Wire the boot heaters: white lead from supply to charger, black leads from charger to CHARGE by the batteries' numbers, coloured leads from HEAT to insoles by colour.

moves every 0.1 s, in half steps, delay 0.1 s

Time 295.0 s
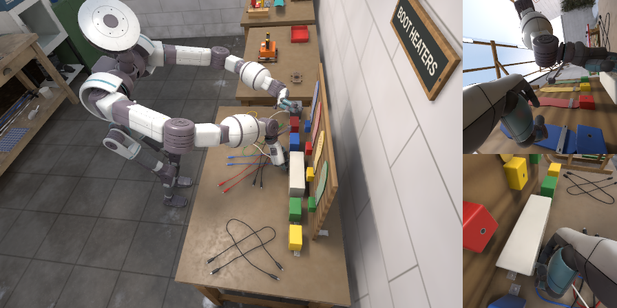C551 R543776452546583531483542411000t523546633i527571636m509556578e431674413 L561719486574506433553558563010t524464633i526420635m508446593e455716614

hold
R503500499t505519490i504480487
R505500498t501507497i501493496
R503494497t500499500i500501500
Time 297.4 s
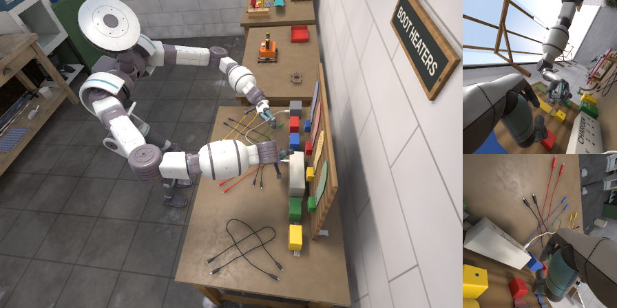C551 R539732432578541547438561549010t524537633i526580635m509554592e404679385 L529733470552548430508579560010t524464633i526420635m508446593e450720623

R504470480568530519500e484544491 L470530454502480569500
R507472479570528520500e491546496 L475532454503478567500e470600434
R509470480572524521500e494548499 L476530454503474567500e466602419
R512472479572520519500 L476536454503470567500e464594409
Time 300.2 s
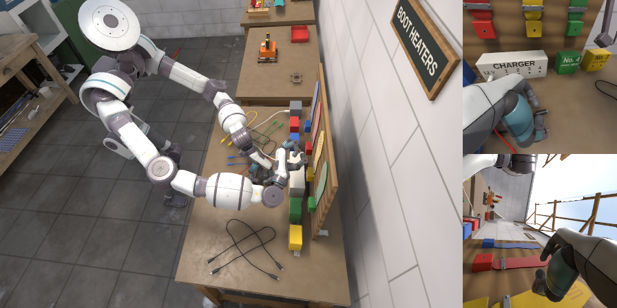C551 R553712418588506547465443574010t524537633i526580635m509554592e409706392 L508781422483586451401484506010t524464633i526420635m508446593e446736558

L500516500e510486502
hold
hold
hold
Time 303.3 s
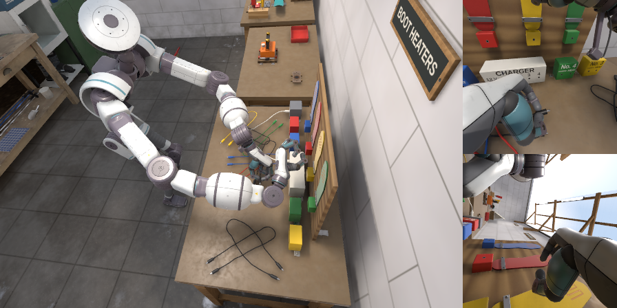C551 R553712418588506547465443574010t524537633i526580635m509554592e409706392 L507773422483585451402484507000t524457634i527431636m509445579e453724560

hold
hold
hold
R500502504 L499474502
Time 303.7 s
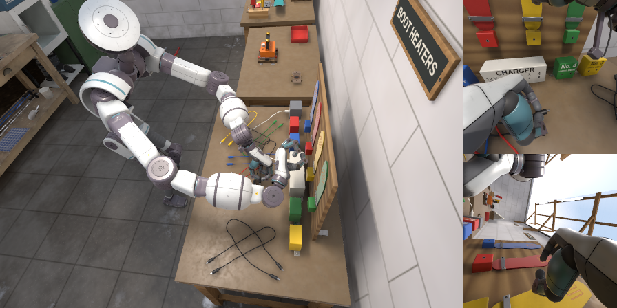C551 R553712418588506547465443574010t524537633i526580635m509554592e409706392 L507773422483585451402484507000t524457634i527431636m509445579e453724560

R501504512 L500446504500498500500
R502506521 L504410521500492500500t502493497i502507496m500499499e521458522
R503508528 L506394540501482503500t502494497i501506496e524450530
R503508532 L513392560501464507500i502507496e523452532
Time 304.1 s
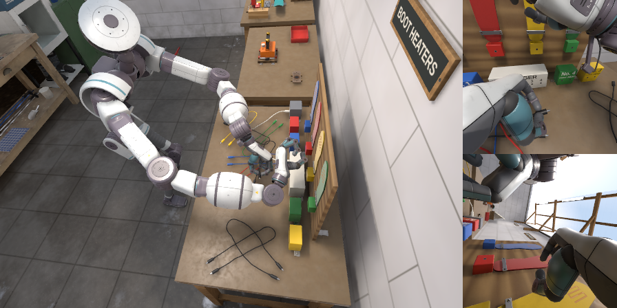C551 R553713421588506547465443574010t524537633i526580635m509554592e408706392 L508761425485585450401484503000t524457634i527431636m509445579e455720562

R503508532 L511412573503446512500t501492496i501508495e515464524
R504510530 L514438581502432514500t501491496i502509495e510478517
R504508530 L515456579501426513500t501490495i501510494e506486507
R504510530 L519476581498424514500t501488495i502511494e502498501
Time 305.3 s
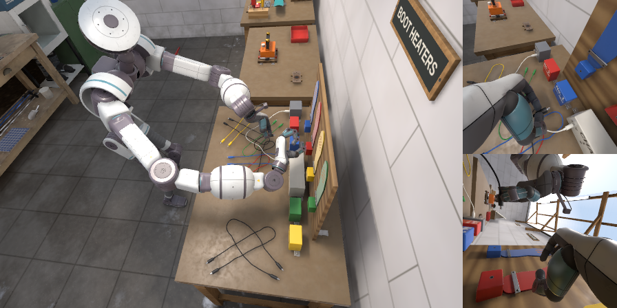C551 R555718440589506546466443574010t524537633i526580635m509554592e408711394 L523750474537582456485459410000t525457634i527431636m509444578e456721571

R504506526 L557600563499484502500e487536529
R503506519 L556604542e487530518
R502504510 L549596524e489526504
R501500503 L535570509501500498500e492518494
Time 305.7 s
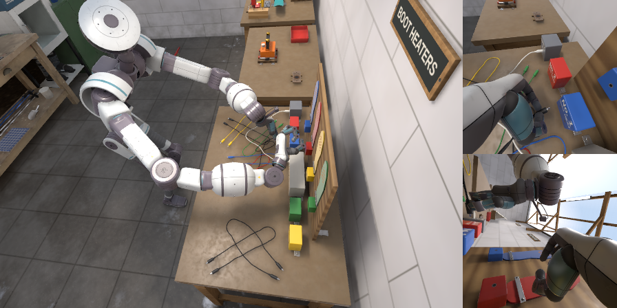C551 R556720445589507546466443575010t524537633i526580635m509554592e409712395 L535769486540582460496458410000t525457634i527431636m509444578e453728576

L521546503e494510493
L508520497
Lt501489495i502511494
R499502502 L498500499t501493496i501507496
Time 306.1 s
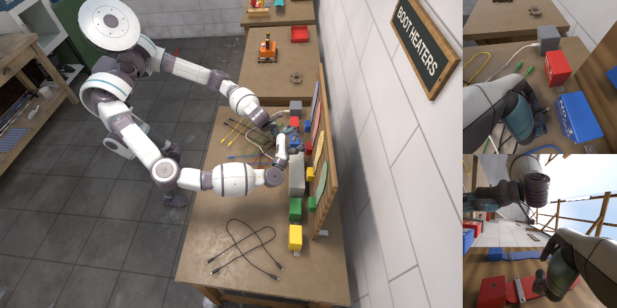C551 R556720445589506546465443574010t524537633i526580635m509554592e409712395 L539778487540582460496458409000t525457634i527431636m509444578e452731575

Lt501494497i501506497
hold
hold
hold
L509498500502512516500
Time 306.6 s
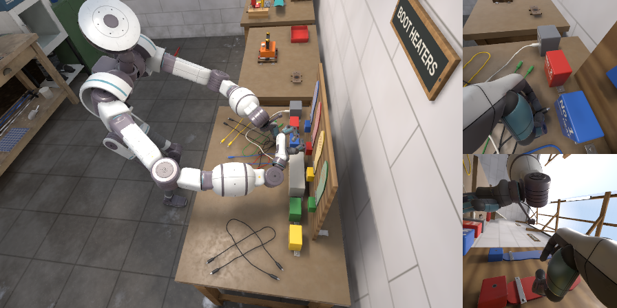C551 R556720445589506546465443574010t524537633i526580635m509554592e409712395 L539778487541582460496458409000t525457634i527431636m509444578e452731575

L516496498502524529500
L521494498503520523500i501507496
L516500498i501506497
L514500498i501507496
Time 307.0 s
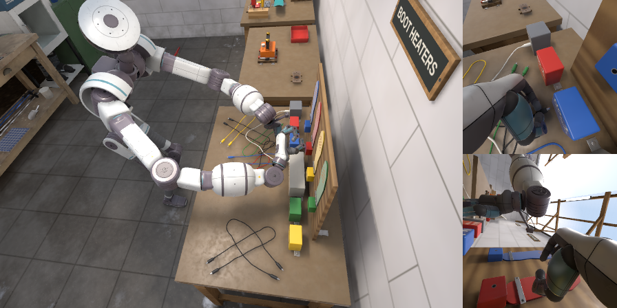C551 R556720445589506546465443574010t524537633i526580635m509554592e409712395 L540777486525587457492458410000t525457634i527431636m509444578e454726572

L514498498i501506497
L512500499
L512500499
hold
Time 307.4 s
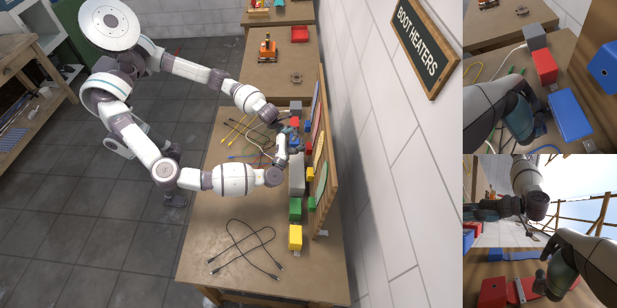C551 R556720445589506546465443574010t524537633i526580635m509554592e409712395 L543777486524587457491458410000t525457634i527431636m509444578e454725569

L504500500i501507496
Lt502492496i502508495
Lt502491496i502509495
Lt502487494i502512493m500500501
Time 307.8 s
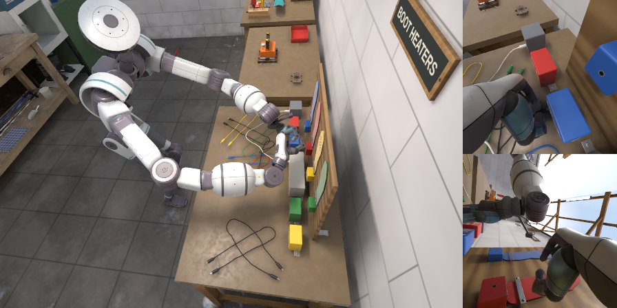C551 R556720445589506546465443574010t524537633i526580635m509554592e409712395 L544777486524587457491458410000t525457634i527431636m509444578e454725569

L506500501t503480488i504519487m500500502
L511500500t505473483i506525481
L513500499t505472483i506526481
L516500498m500500499
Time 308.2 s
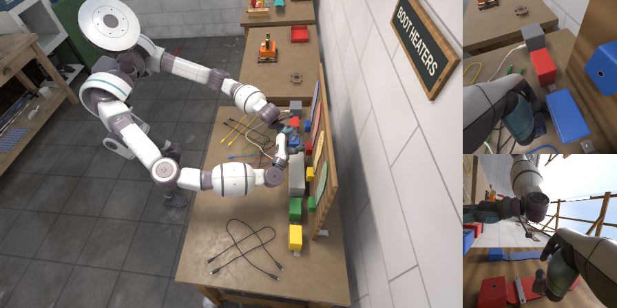C551 R556720445589506546465443574010t524537633i526580635m509554592e409712395 L544777486524587457491458410000t525457634i527431636m509444580e454724568

L519500497i506527481
L519500497
L514500498
Lt505473483i506527480
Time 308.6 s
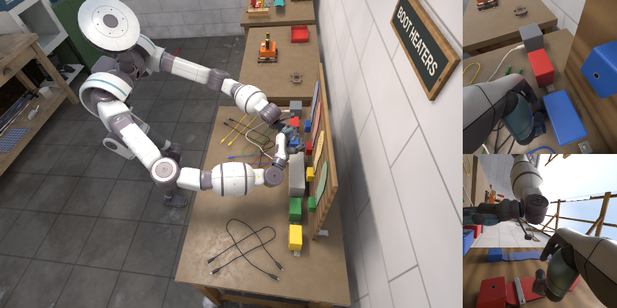C551 R556719445589506546465443574010t524537633i526580635m509554592e409712395 L546777486524587457491458410000t523455633i527430637m509444579e454724567

hold
hold
L505500498
L498500499
hold
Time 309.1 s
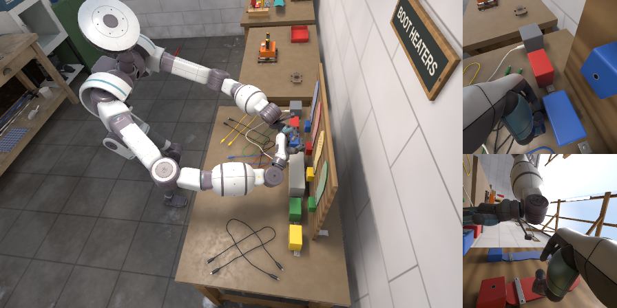C551 R556719445589506546465443574010t524537633i526580635m509554592e409712395 L546777486524587457492458410000t523455633i527430637m509444579e454724567

L498500499
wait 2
L503500499t502486492i503515491
L505500498t499500500i500501500
L504494502t500501500i500499500
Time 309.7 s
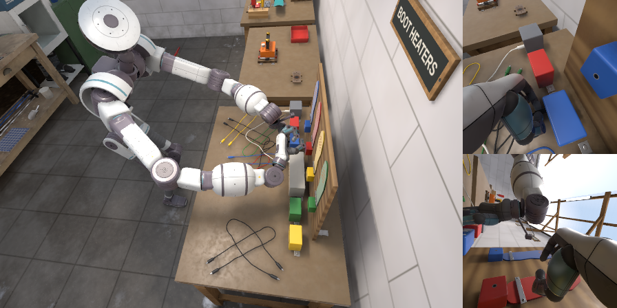C551 R556720445589506546465443574010t524537633i526580635m509554592e409712395 L546777486524587457491458410000t523455633i527430637m509444579e454724567

L503488503500500500500t500501500
L502478510t501501500i500499500e509486515
R497500501 L500466515t500502500
R481500503500498500500 L496454520497504497500t500505500i499495499m500501502
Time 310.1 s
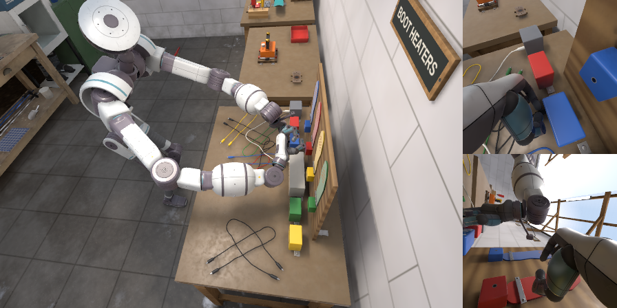C551 R556720445589506546466443574010t524537633i526580635m509554592e409712395 L546775486524587457492458410000t523456633i527429637m509444579e455723568

R461502504500494500500 L493448521496512489500t500508500i499492499m500501507
R430508504497490501500 L492434523501520472500t501507500i499492499m500502509
R410514506493484501500 L492422523509526456500t501504500m500501509e507494588
R403520503481478503500 L490426517514528443500t501501500i500498499m500500507e505488588
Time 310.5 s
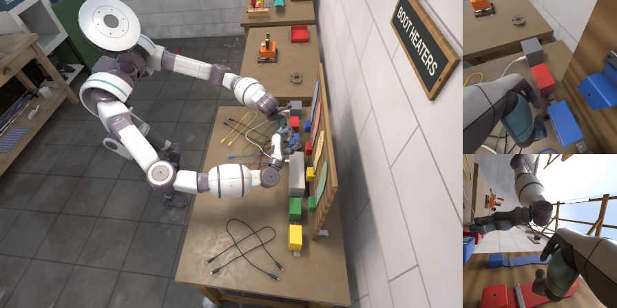C551 R549721446587507549463443574010t524537633i526580635m509554592e404713390 L546764491529584455481459411009t524463633i526422636m509446585e456722579

R410526501471472502500 L491438511520530436500m500499505e502488580
R424530499459468504500 L493454510523530434500e500490570
R439534499452464505500 L498460510525528434500e498488563
R451530498448464508500 L500462509527528435500e499486556
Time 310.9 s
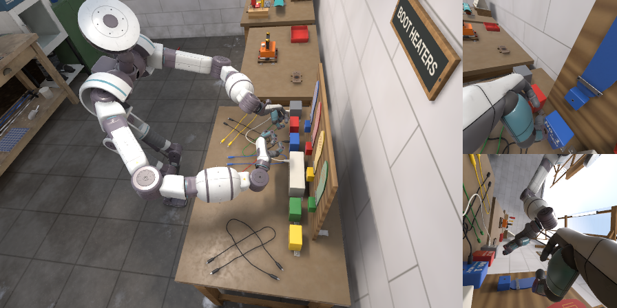C551 R530726447578518560451457576010t524537633i526580635m509554592e394706382 L545750494554573458451486414011t524464633i526420635m509446592e457720596

R458528496447464511500 L499464508527528433500e499486552
R463528494444464512500 L499470508529528434500e499484548
R469524495444466512500 L500468509531528435500e498480543
R473526497443468514500 L502470510534528439500e497478540
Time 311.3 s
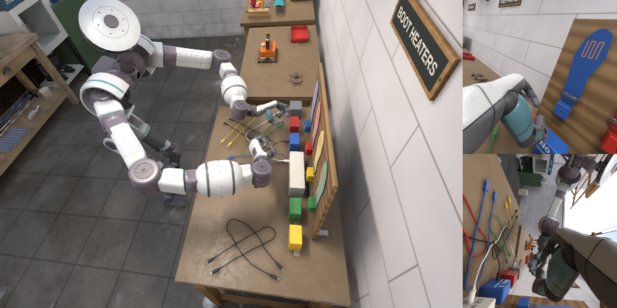C551 R520733447561545566435481573010t524537633i526580635m509554592e398694382 L546742496574552458438529427011t524464633i526420635m509446592e457716606

R477526498442468518500 L503472508536528439500e499476537
R480524496442470518500 L508472508538528438500e501468533
R480524496441470520500 L508476508542528440500e502464529
R483524494441472520500 L509474509546526442500e503460528
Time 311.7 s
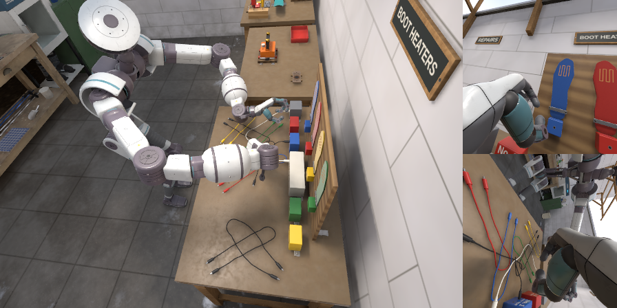C551 R513740446542573554421500561010t524537633i526580635m509554592e407682387 L547735497584530454448570451011t524464633i526420635m509446592e456711614

R484524497441472520500 L509476509547526444500e506450525
R484526497441474520500 L513476510549526445500e505446522
R484526497441474520500 L515474511550526446500e507438518
R486524496439474519500 L514472508552526447500e508432512
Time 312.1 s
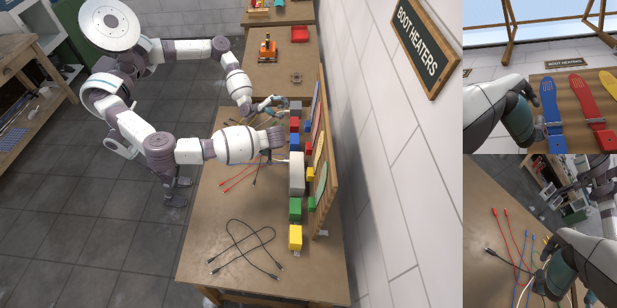C551 R509747444524593527410510543010t524537633i526580635m509554592e417673396 L548729499583514446476596487011t524464633i526420635m509446592e457701619

R486528496439474519500 L516474509554524447500e508428508
R486528496439476519500 L520470509556522448500
R485534493439476519500 L521472507557520451500e504438506
R484540493439476519500 L524470506559520452500e503436503
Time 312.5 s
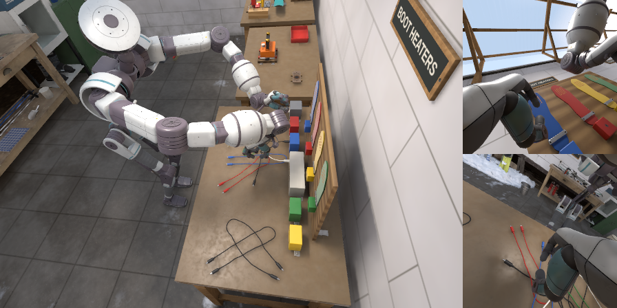C551 R505753442510599491403512522010t524537633i526580635m509554592e428668410 L551722500577506437513596525011t524464633i526420635m509446592e459688621

R484548491444478519500 L529468509559518452500e503424493
R485558489455486517500 L541460507551512455500e505434485
R487566485472496514500 L549464502540506463500e505454478
R490558487485502509500 L547480497526500476500
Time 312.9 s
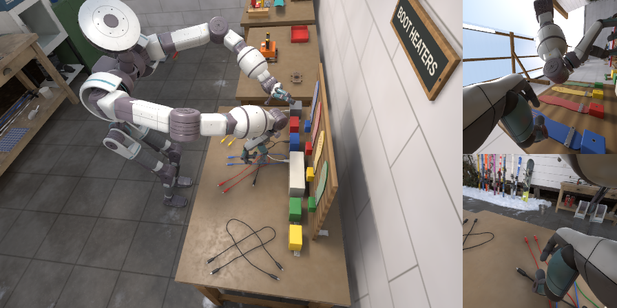C551 R501762439502590456400504505010t524537633i526580635m509554592e437670424 L556715501572506431546570555011t524464633i526420635m509446592e459675620

R496538489 L538484493512498488500
R500516496 L520496496
L506496501
hold
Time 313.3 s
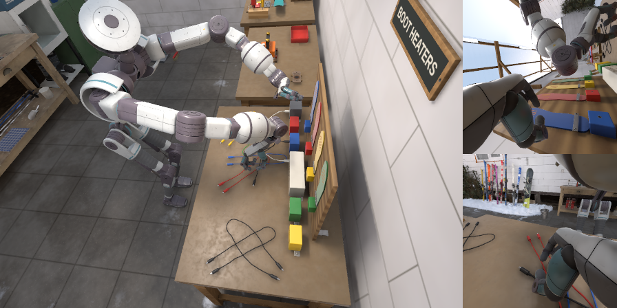C551 R500771436497587450400500505010t524537633i526580635m509554592e439677427 L564712500573506432553557562011t524464633i526420635m509446592e460672615

hold
hold
hold
hold
